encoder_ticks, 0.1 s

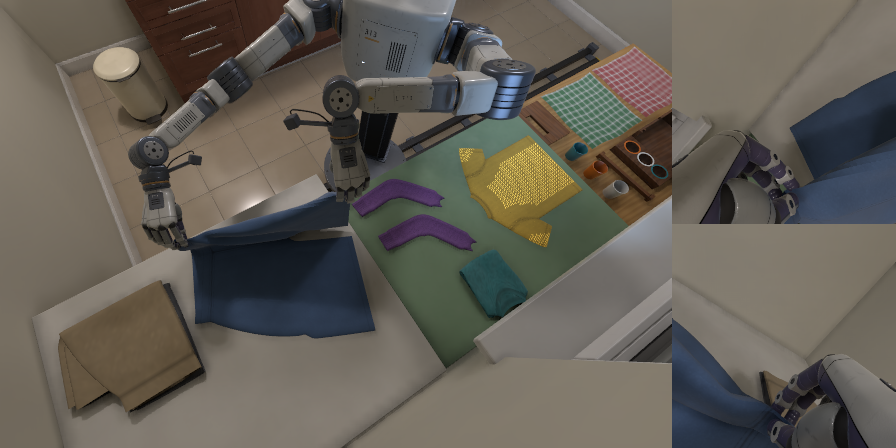R joints 73 31 -39 37 90 -53 -49, 818 -318 144, 37 24 -90, 76 48 44, 0, tips 18 43 122, 23 59 126, 4 58 125, -12 52 122, -28 53 109. L joints 117 12 -101 84 80 -96 100, 598 31 248, -1 0 -100, -84 -54 0, 0, tips 18 -46 122, 23 -60 126, 4 -54 124, -12 -51 121, -28 -53 109. Torso joints 595. Base. Camera 938 119 914, -36 -10 -93, -34 94 3
2882,2396,1605,2468,3070,1449,1496,0,18,43,122,23,59,126,4,58,125,-12,52,122,-28,53,109,3377,2190,900,3009,2962,959,3188,0,18,-46,122,23,-60,126,4,-54,124,-12,-51,121,-28,-53,109,595,0,0,2048

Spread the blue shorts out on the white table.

2880,2395,1606,2469,3071,1452,1495,0,19,67,110,20,41,118,4,51,122,-12,52,122,-28,53,109,3376,2192,900,3008,2958,961,3186,0,18,-69,110,20,-40,118,5,-48,121,-12,-51,121,-28,-53,109,595,0,0,2048
